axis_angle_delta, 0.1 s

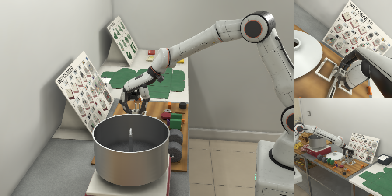R 734 -126 840, 2 0 -100, 98 19 2, 28, tips 21 41 176, 34 89 178, 9 91 178, -14 57 94, -31 56 85. Base. Camera 266 1207 1541, 27 -87 -41, -95 -30 1

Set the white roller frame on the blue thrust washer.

rotation: 0.03 -0.95 -0.30 0.2; gripper: 2.1; thumb: 0.0 0.2 0.0; index: 0.0 -0.4 -0.1; middle: 0.0 -0.4 0.0; ring: 0.0 0.0 -0.1; little: 0.0 0.0 0.0
base: 0.0 0.0 0.0
